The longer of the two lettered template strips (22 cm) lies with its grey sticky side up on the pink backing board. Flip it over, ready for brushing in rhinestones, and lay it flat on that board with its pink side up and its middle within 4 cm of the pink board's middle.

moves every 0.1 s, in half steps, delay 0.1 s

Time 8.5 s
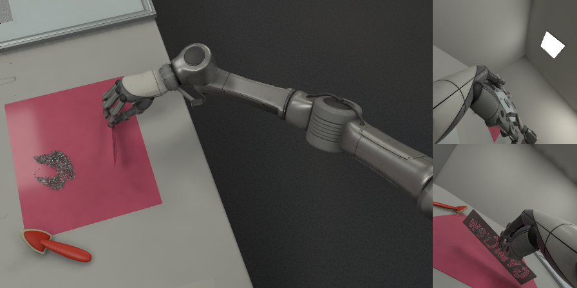C560 R448767416444579477425439474000t518549632i526561636m507560636r489561632e569740398 L472729283518484597598510483104t509510633i525388635m507387635r489387631e548791196

R454492462519494507500t502523489i496483493m499491495r500492500
R450496459519494507500t502524488r500495498
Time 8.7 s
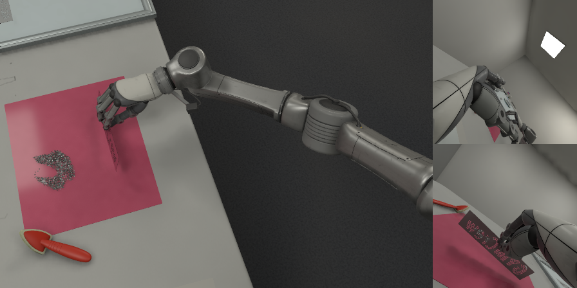C560 R443766413442579481427439468000t519549632i525560636m506559636r489557633e566739396 L472729283518484597598510483104t509510633i525388635m507387635r489387631e548791196

R450502459517496506500t502523488r500494497
R452510460513496504500t502523489m500492496
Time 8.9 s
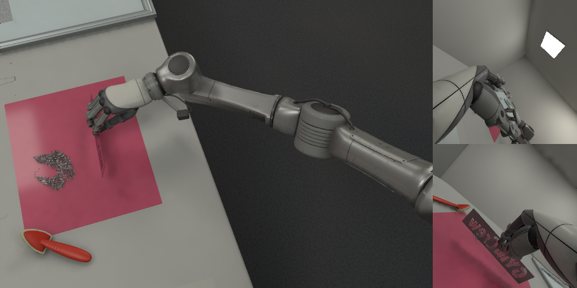C560 R438767409440579485429440463000t519550632i524561636m506558635r489556631e561739392 L472729283518484597598510483104t509510633i525388635m507387635r489387631e548791196

R466516470508498503500t502522489i498482493r500498499
R479522479t502522489
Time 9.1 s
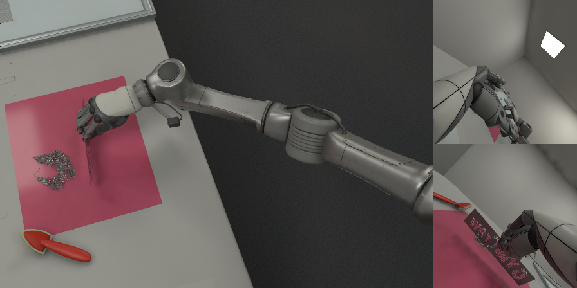C560 R433769406440579487431440460000t519550632i524561636m506558635r489555631e556738389 L472729283518484597598510483104t509510633i525388635m507387635r489387631e548791196

R493520491502500502500t502522489
R499516496t502522489
